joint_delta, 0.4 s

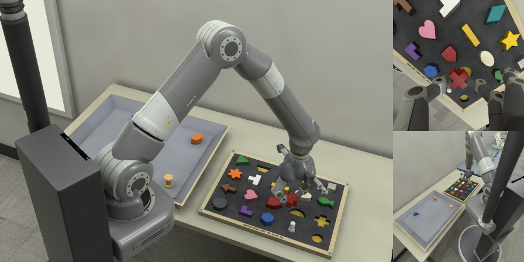R joints 0 44 -21 105 15 40 -29, 582 -158 902, 2 -1 -100, 95 -31 3, 31, tips 0 -28 176, 30 100 174, 0 26 178, -30 111 168. Torso joints 840. Base. Camera -369 -734 2042, 52 57 -64, 75 -66 2

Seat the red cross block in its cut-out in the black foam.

R579585500334468587460485t500504499i500500500m500493498r500500500 B500500500
